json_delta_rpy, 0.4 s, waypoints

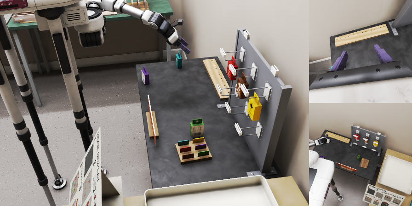R 728 83 938, 68 -17 -71, -20 -98 4, 80. Base. Camera 211 -1351 1769, 17 76 -62, 97 -26 -5

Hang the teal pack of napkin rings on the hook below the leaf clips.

{"arm": {"position": {"x": -33.5, "y": 121.4, "z": -84.8}, "rotation": {"roll": 1.5, "pitch": -6.4, "yaw": 4.4}}, "base": {"forward": 0.1, "left": 0.0, "turn_left": 0.0}}
